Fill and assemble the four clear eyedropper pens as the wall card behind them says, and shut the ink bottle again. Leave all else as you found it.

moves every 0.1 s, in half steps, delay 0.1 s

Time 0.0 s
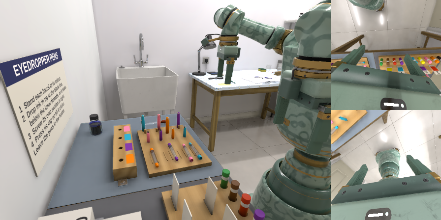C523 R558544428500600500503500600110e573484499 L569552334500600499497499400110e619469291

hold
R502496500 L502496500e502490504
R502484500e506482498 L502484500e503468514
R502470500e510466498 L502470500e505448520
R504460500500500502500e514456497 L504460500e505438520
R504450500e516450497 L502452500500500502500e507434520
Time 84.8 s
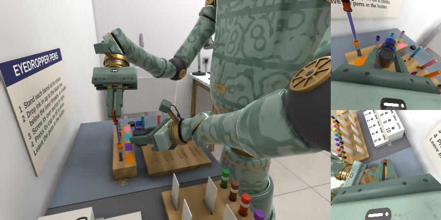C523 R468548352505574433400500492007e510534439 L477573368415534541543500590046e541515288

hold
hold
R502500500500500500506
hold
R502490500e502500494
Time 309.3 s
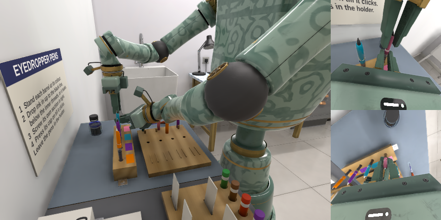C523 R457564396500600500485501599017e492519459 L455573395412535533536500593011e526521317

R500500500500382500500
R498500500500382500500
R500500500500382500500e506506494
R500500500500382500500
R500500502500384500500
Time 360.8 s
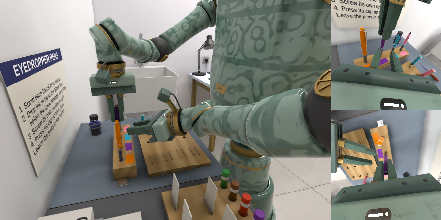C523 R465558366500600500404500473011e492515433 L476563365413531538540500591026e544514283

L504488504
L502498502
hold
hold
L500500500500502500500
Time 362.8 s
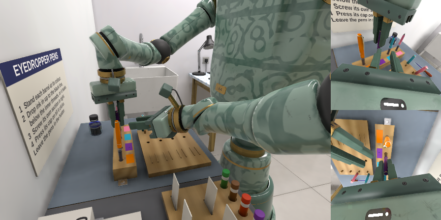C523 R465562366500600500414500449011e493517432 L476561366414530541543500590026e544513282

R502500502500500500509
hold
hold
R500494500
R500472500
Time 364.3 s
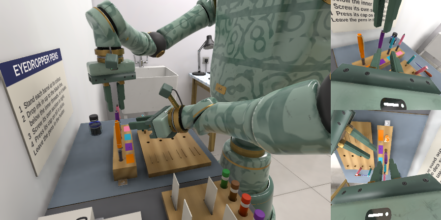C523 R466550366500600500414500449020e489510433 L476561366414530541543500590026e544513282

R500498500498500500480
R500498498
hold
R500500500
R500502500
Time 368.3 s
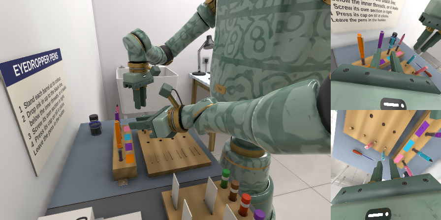C523 R478565405500600499452499412020e500526472 L476561366414530541543500590026e544513282

R502530502502490500500e522522495
R500510500
hold
R500500500500500500500
hold
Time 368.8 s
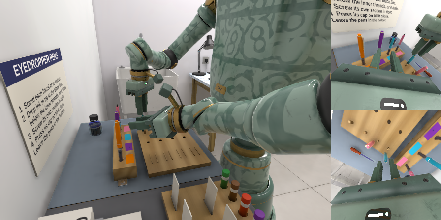C523 R478570405500600500456500410020e503529471 L476561366414530541543500590026e544513282

hold
R502498500
hold
R502502500
R502518500500506500500
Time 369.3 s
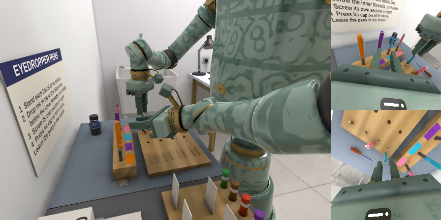C523 R478570405500600500456500410020e503529471 L476561366414530541543500590026e544513282

R504534500500510500500
R502540500500508500500
R502542500
R500540500
R500534500
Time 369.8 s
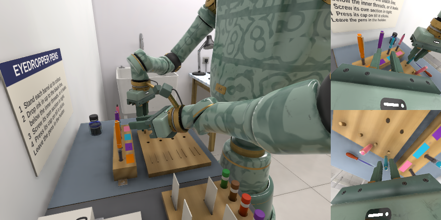C523 R478580405500600500451501413020e508533470 L476561366414530541543500590026e544513282

R500518500
R502506500
hold
hold
R500498500500500500480
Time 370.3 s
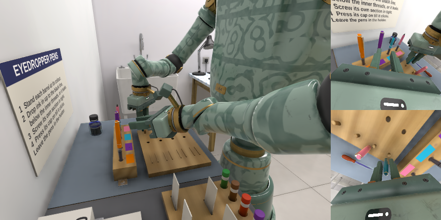C523 R478583405500600500451500413020e509534470 L476561366414530541543500590026e544513282

hold
hold
hold
hold
hold
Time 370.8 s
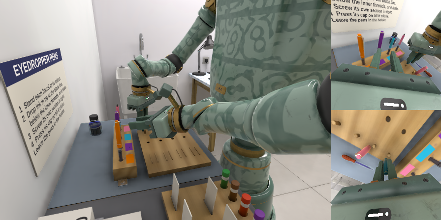C523 R478583405500600500451500413011e509534470 L476561366414530541543500590026e544513282

R502496500
R502476500
R498456498500498500500e486488501
R491444488500484500500e475482489
R481440473500468500500e463476474
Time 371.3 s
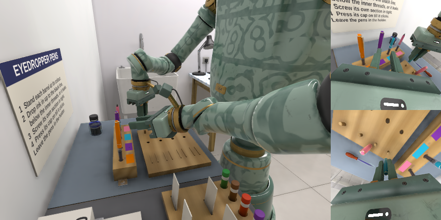C523 R477575404500600500456500410011e506531470 L476561366414530541543500590026e544512282

R472438457500452498500
R462436448500442500500
R459434444500438500500
R461436444500436500500
R463436446498436500500e459450444
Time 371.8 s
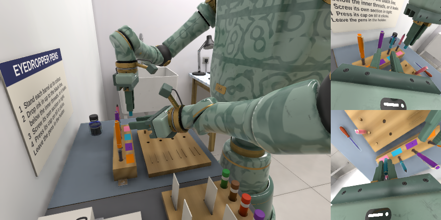C523 R468558390500600500508500400011e493521455 L476561366414530541543500590026e544513282

R464440450498442500500e466452448
R474462463498458500500
R485486475500474502500
R492496490500486502500
hold
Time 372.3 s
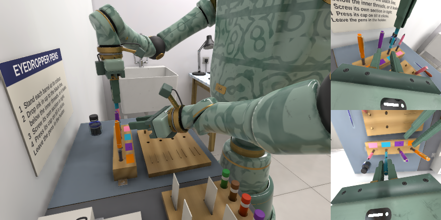C523 R461549381500600500542500409011e488514445 L476561366414530541543500590026e544513282

hold
hold
hold
R502502500
R502506500
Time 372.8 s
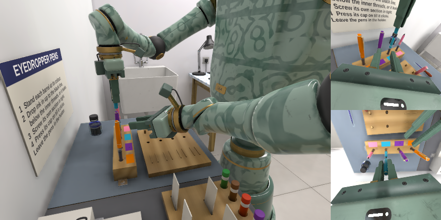C523 R461549381500600500542500409011e488514446 L476561366414530541543500590026e544512282

R502508500
R502510500
R502510500
R502510500
R500510500
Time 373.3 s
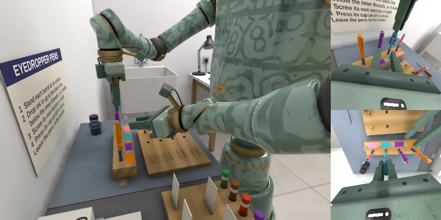C523 R462552381500600500542500409011e489516445 L476561366414530541543500590026e544512282

R500510500
R500510500
R500510502
R502510502
R502510500
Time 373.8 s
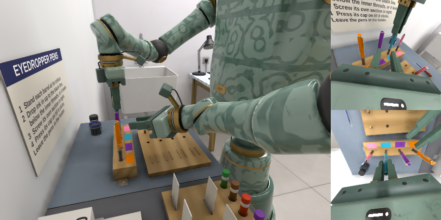C523 R462555381500600500542500409011e491518445 L476561366414530541543500590026e544512282

R500510500
R500510500
R502510500
R502510500
R500510500
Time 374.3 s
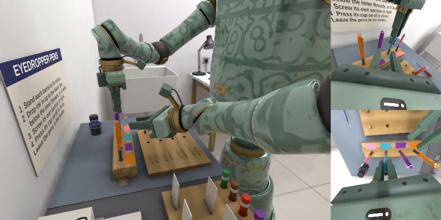C523 R462558381500600500542500409011e492519445 L476561366414530541543500590026e544512282

R500510500
R500508500
R502508500
R502510500
R500510500
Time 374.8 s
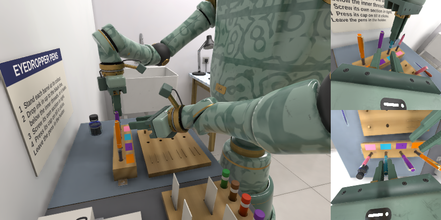C523 R462561381500600500542500409011e493521445 L476561366414530541543500590026e544512282

R500506500
hold
hold
hold
R502500500500500500510
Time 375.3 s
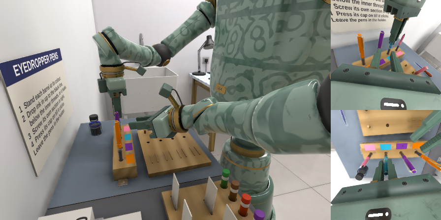C523 R462562381500600500542500409011e494521445 L476561366414530541543500590026e544512282

R502500500500500500509
R500496500
R500474500
R500450502
R500440502e478472503
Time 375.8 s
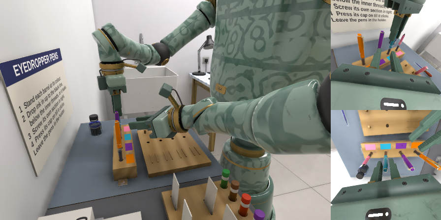C523 R462557381500600500542500409020e491518445 L476561366414530541543500590026e544512282

R502448500
R502470500
R500490500
R500498500
hold
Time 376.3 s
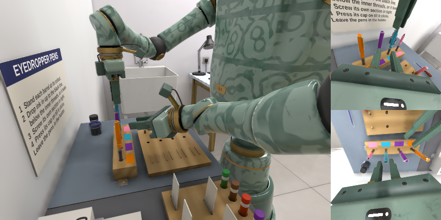C523 R462550381500600500542500409020e489515445 L476561366414530541543500590026e544513282

hold
hold
hold
R500498500500500500480
Re494492504
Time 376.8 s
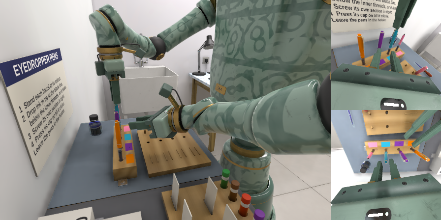C523 R461549381500600500542500409015e488514445 L476561366414530541543500590026e544513282

hold
R500500500e494490506
R502504500
R500506500
R502512500
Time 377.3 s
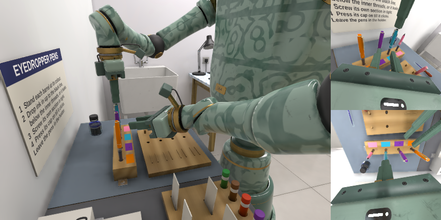C523 R462550381500600500542500409000e487513446 L476561366414530541543500590026e544513282

R502518500
R500520502
R500526502
hold
R502522502
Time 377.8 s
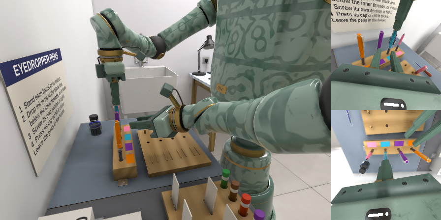C523 R461551381499600499543500409000e488514446 L477561366414530541543500590026e544513282

R502512504
R502500504
R500490502
R502484500
R502486500
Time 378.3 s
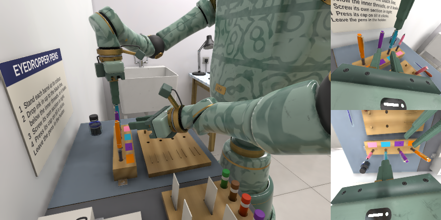C523 R461550381500600500542500409000e487513446 L476561366414530541543500590026e544513282

hold
hold
hold
hold
R515502513500532500520
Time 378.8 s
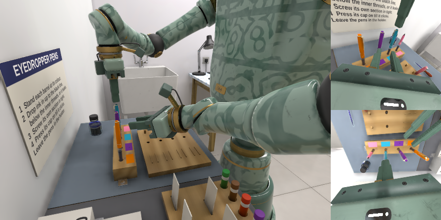C523 R462549381500600500542500409000e487512447 L476561366414530541543500590026e544513282

R529504525500566500500
R536510532500586500500e500500548
R542518534500594500500e504504548
R544522536500598500500e504502550
R544522536500600500500e504498550
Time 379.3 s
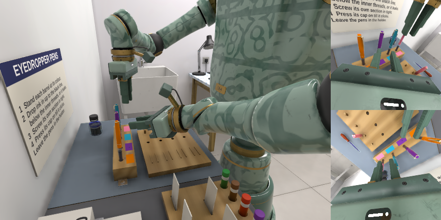C523 R471553389500600500466500406020e487512459 L476561366414530541543500590026e544512282

R544520536500600500500e504498548
R544520536500600498500e506498544
R542522536500600498500e508498542
R542522536500600500500e510498543
R544520536500598500500e510500541
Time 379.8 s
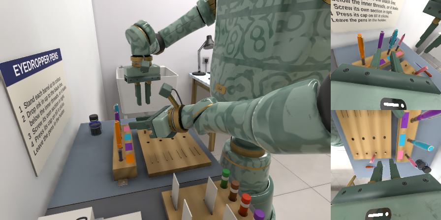C523 R483559399499600500404499473020e489512471 L476561366414530541543500590026e544512282

R542520536500600498500e512500539
R540524534500600498500e514502535
R537528530500598500500e517506531
R523536519500592500500e517514519
R508540506500580500500e516520507
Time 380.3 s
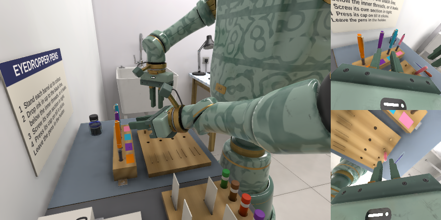C523 R493566407500600500421500561020e493513480 L476561366414530541543500590026e544512282

R500526502500548500500
R500508500500516500500
hold
hold
hold
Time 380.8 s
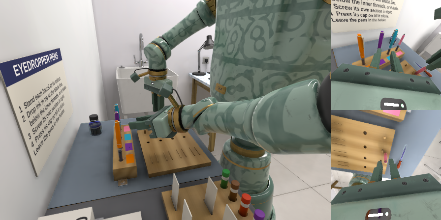C523 R493570408500600500436500577020e494515480 L476561366414530541543500590026e544512282

R500516498500506500500
R502534498500510500500
R502542500500508500500
R502542500
R502540500
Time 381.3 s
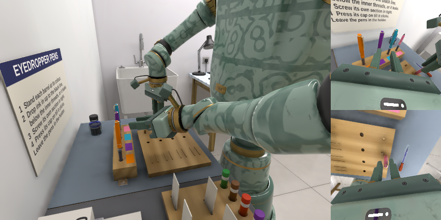C523 R493577407500600500440500580020e496518480 L476561366414530541543500590026e544512282

R500534500
R500520500
hold
hold
R502498500500500500480
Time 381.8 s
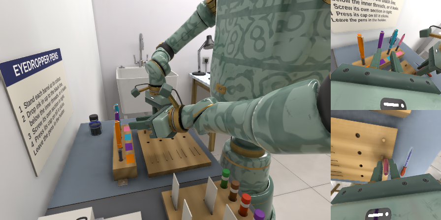C523 R493583407500600500440500580020e499521479 L476561366414530541543500590026e544512282

hold
hold
hold
hold
hold
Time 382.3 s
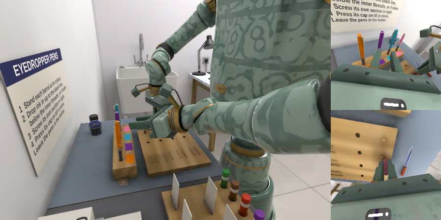C523 R493583407500600500440500580011e499521479 L476561366414530541543500590026e544512282

R500496500
R500474500
R494450500500498500500
R474440493500490500500
R455438484500480498500
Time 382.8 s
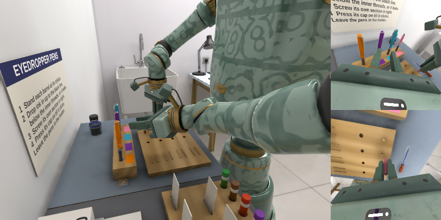C523 R492576407500600500438500579011e497519479 L476561366414530541543500590026e544512282

R437438479500474498500
R425438476500470500500
R423438474500468500500e470468466
R423438474500466500500
R423440474500468502500
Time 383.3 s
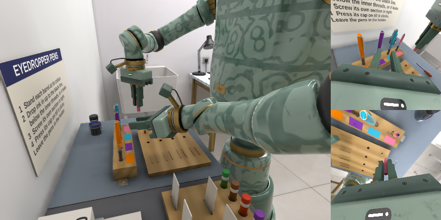C523 R471557400501600500417501556011e486507471 L476561366414530541543500590026e544513282

R427444476500470502500
R445464483500476502500
R465484488498484502500
R484496495
R496500500
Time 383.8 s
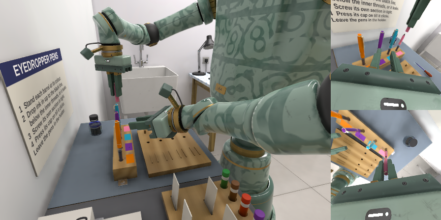C523 R458549396500600499408500540011e482502464 L476561366414530541543500590026e544513282

hold
hold
hold
R500502500
R500506498
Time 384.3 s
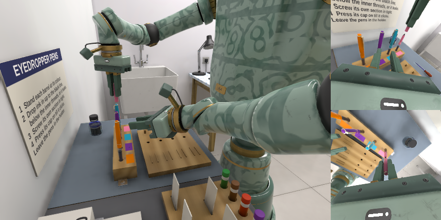C523 R458550396500600499408500540011e482502464 L476561366414530541543500590026e544513282

R502508498
R502510500
R500510500
R500510500
R502508500
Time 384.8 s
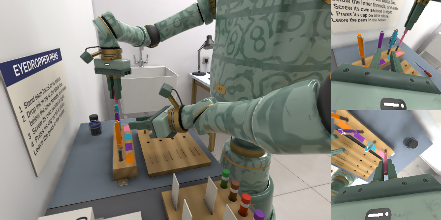C523 R458552396500600499408500540011e483504464 L476561366414530541543500590026e544513282

R502510500
R500510500
R500510500
R500510500
R502510500
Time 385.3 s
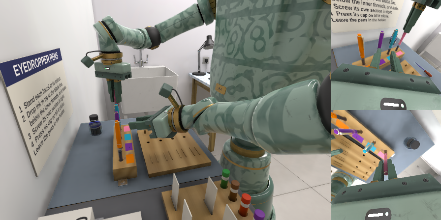C523 R458555396500600499408500540011e484505463 L476561366414530541543500590026e544513282

R502508500
R502508500
R500510500
R500510500
R502510500
